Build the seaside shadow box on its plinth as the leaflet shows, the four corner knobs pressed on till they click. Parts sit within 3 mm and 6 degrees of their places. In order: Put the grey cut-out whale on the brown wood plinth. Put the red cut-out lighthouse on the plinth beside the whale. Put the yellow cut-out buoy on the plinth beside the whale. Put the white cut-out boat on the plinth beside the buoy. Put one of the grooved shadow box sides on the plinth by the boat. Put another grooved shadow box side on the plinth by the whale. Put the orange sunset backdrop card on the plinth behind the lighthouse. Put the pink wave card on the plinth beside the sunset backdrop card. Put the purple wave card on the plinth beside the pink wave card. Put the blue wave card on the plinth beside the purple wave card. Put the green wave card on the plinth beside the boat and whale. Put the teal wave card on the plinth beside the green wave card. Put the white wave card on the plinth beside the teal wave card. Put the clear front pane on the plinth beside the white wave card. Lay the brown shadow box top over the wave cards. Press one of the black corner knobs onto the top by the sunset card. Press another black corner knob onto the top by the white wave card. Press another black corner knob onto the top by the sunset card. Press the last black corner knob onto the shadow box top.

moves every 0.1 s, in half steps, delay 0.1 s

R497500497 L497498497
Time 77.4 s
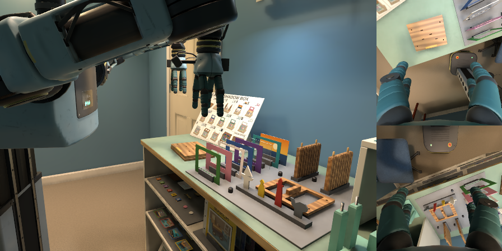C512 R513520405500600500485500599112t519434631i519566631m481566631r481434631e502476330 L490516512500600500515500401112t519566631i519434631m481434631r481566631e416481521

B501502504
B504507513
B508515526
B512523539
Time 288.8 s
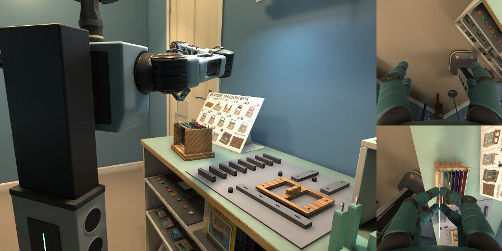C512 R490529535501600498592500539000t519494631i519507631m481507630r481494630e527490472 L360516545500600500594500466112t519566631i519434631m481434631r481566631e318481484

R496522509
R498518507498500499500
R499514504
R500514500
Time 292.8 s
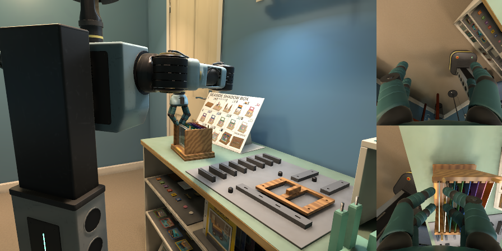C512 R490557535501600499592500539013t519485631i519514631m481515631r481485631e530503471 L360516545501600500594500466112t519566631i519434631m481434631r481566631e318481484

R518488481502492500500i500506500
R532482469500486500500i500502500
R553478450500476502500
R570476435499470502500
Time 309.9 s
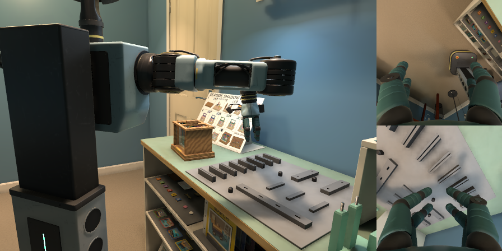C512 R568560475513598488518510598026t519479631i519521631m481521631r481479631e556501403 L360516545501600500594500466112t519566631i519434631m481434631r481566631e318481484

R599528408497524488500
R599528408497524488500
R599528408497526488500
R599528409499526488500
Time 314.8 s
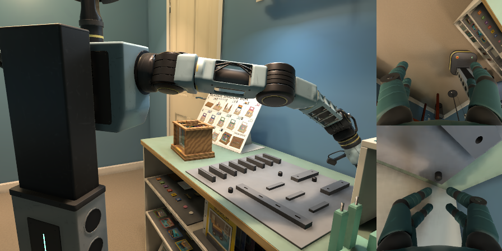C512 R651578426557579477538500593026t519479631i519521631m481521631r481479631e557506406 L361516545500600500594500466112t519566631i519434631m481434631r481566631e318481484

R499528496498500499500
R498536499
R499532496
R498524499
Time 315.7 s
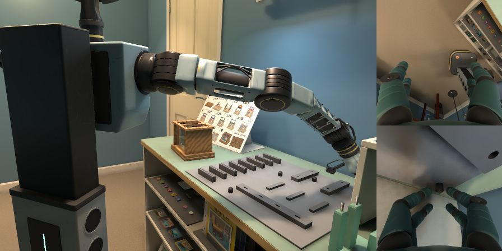C512 R651586426557578476538501593026t519479631i519521631m481521631r481479631e557509410 L361516545500600500594500466112t519566631i519434631m481434631r481566631e318481484

hold
Rt500504500i500495500m500496500r500505500
Rt500504500i500495500m500496500r500505500
Rt500504500i500495500m500496500r500505500
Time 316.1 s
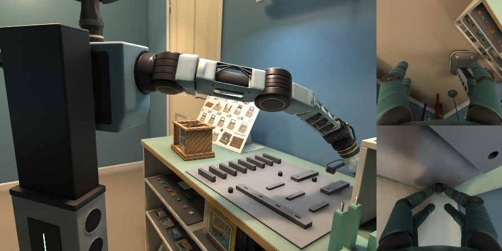C512 R651586426557578476538501593017t519483631i519516631m481517631r481484631e557509410 L361516545500600500594500466112t519566631i519434631m481434631r481566631e318481484

Rt500504500i500495500m500496500r500505500
Rt500499500i500501500m500496500r500505500
Ri500501499m500496500r500505500
Rm500496500r500505500
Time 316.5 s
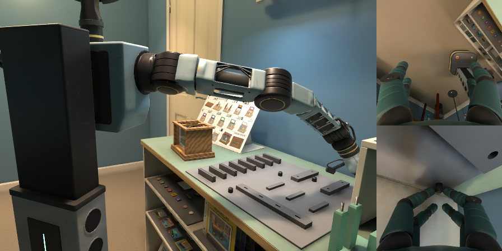C512 R651585426557578476538501593014t519485631i519515632m481513631r481490631e557509410 L360516545500600500594500466112t519566631i519434631m481434631r481566631e318481484

Rm500496500r500505500
Rm500496500r500504500
Rm500496500
Ri500499500m500499500r500502499
Rt500504499i500494499m500494498r500507497
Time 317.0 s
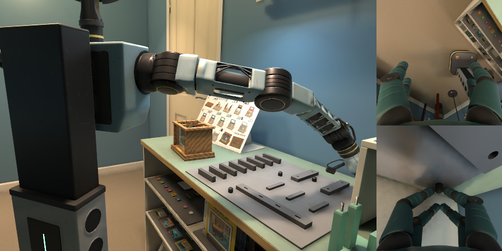C512 R651586426557578476538501593016t519484631i519515631m481508631r481494632e557509410 L361516545500600500594500466112t519566631i519434631m481434631r481566631e318481484

Rt500504500i500496500m500496499r500502499
Rt500500501i500501500m500498499
Rt500502499i500496498m500494497r500506497
Rt500505497i500490496m500490495r500511495
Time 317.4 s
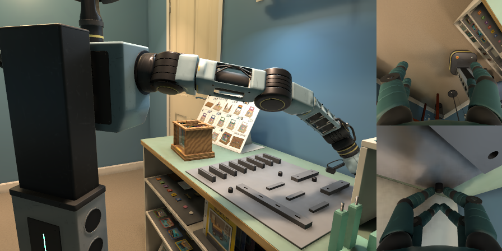C512 R651586426557578476538501593014t519485631i519515631m481508631r481494631e557509410 L361516545500600500594500466112t519566631i519434631m481434631r481566631e318481484

Rt500508497i500487495m500487494r500514493
Rt500507497
Rm500487494
hold
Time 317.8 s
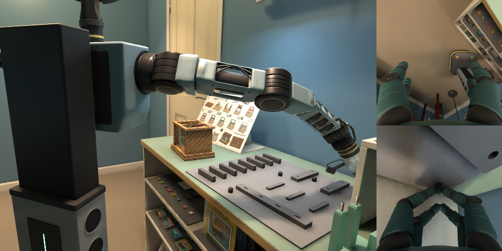C512 R651586426557578476538501593011t519486630i519513630m481507631r481496631e557509410 L361516545500600500594500466112t519566631i519434631m481434631r481566631e318481484

hold
R496498501
R493496504
R481488513500496502500
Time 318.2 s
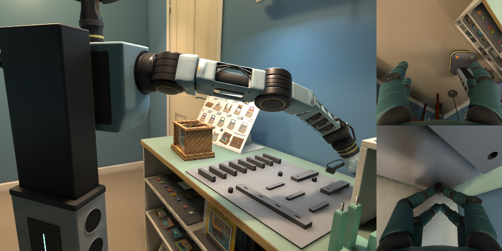C512 R651586426557578476538501593011t519486630i519513630m481507631r481496631e557509410 L361516545500600500594500466112t519566631i519434631m481434631r481566631e318481484

R465482523500494502500
R443470537500490502500
R426464549500488502500
R411458563501484504500
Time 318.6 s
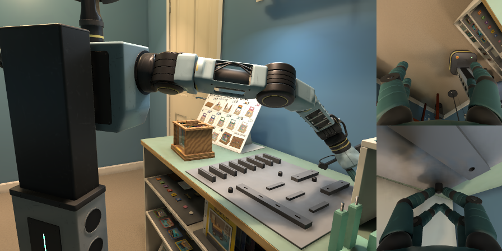C512 R643582432558579479533501594011t519486630i519513630m481507631r481496631e556504402 L361516545500600500594500466112t519566631i519434631m481434631r481566631e318481484

R402458570501482504500
R395460575501482504500
R393464576501482504500
R391464576501482504500
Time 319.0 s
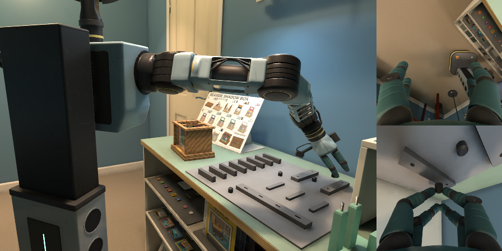C512 R626575445558580486523501597011t519486630i519513630m481507631r481496631e554501395 L360516545500600500594500466112t519566631i519434631m481434631r481566631e318481484

R391466576501482504500
R391466576501480504500
R392468578501480504500
R391468576501480504500
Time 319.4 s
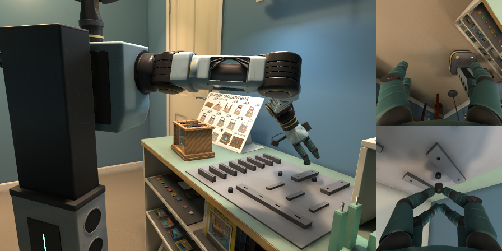C512 R610570457558581492513501599011t519486630i519513630m481507631r481496631e554500393 L360516545500600500594500466112t519566631i519434631m481434631r481566631e318481484

R391466576500482502500
R391466576500482502500
R391468576500482502500
R392468578500480502500
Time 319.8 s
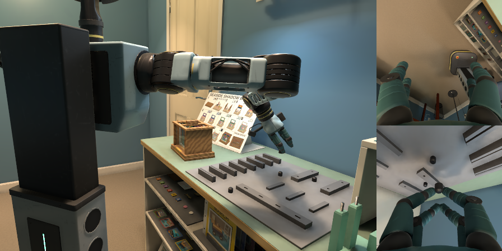C512 R591564470558581499502500600011t519486630i519513630m481507631r481496631e555500396 L360516545500600500594500466112t519566631i519434631m481434631r481566631e318481484

R392468578500480500500
R392468578500480500500e511506569 Le500502500
R391468576500480500500e510502580
R393466576502480500500
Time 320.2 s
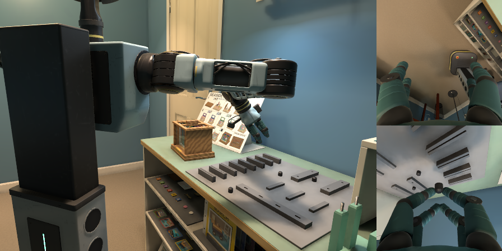C512 R573559484558581506490500600011t519486630i519513630m481507631r481496631e557502405 L360516545500600500594500466112t519566631i519434631m481434631r481566631e318481484

R393466576501480498500
R393468576501482498500
R393466576501482498500
R393466576501482498500
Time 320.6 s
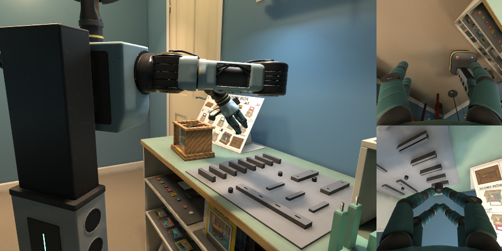C512 R552552499558580513478500597011t519486630i519513630m481507631r481496631e557503425 L360516545500600500594500466112t519566631i519434631m481434631r481566631e318481484

R395468574501480498500e475496605
R400470570501482498500e471488600
R409474564501482498500e463492594
R424480552501486498500e469494574
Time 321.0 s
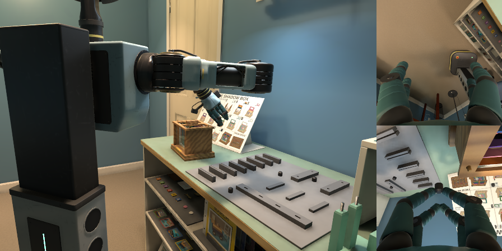C512 R537548511558579519469500595011t519486630i519513630m481507631r481496631e554502438 L360516545500600500594500466112t519566631i519434631m481434631r481566631e318481484

R444484539502488500500
R465492523
R482494511500496500500
R493498504
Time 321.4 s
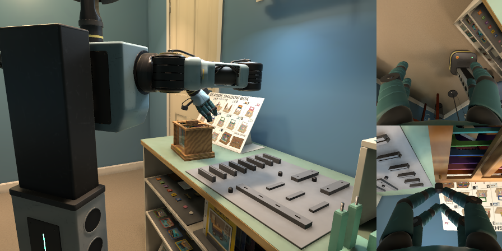C512 R527545518557579523463500593011t519486630i519513630m481507631r481496631e549501449 L360516545500600500594500466112t519566631i519434631m481434631r481566631e318482484

hold
hold
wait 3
R503500495
R505500495
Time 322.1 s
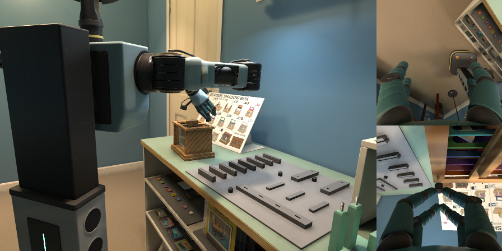C512 R526545518557579523462500593011t519486630i519513630m481507631r481496631e548501450 L360516545501600500594500466112t519566631i519434631m481434631r481566631e318482484

hold
hold
hold
hold
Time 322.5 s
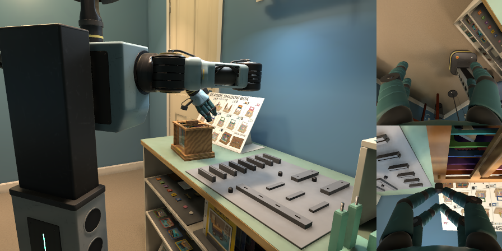C512 R527545518557579523462500593011t519486630i519513630m481507631r481496631e548501450 L360516545500600500594500466112t519566631i519434631m481434631r481566631e318482484

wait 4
R501502498
R501506498
R501512498
R501516498502500500500
R501516498
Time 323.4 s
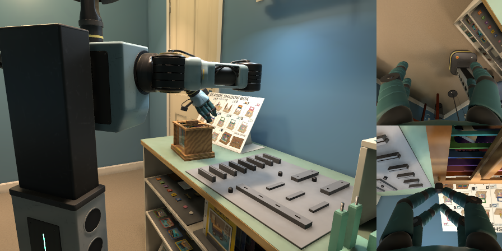C512 R527547518557579523462500593011t519486630i519513630m481507631r481496631e548501450 L360516545501600500594500466112t519566631i519434631m481434631r481566631e318482484

R501514498
R501512498
R501510498
hold
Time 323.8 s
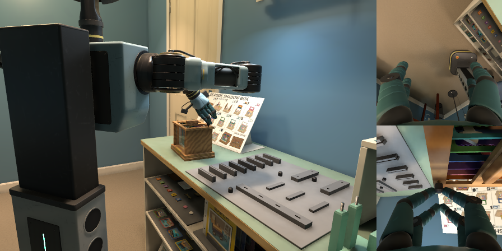C512 R527550518557579523462500593011t519486630i519513630m481507631r481496631e548503450 L360516545500600500594500466112t519566631i519434631m481434631r481566631e318482484

R501504498t500506498i500488494
hold
hold
R499500496
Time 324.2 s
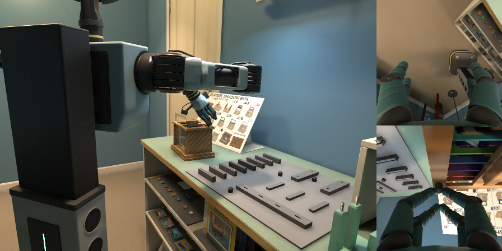C512 R527550518557579523462500593011t519486630i519512630m481507631r481496631e548503450 L360516545500600500594500466112t519566631i519434631m481434631r481566631e318482484

hold
hold
R501502498t500508498i500486495m500485493r500515492
R501504498t500509497i500485494m500483492r500517491
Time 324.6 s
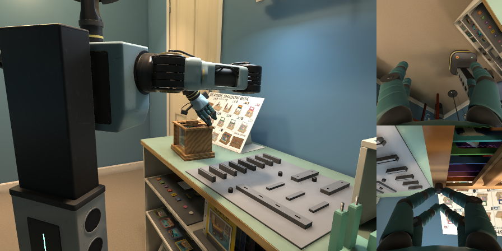C512 R527550518557579523462500593011t519486630i519512630m481507631r481496631e548503450 L360516545500600500594500466112t519566631i519434631m481434631r481566631e318482484

R504508499i500484493m500483491
R504512499t500510496r500518490
R504514499
R504518499
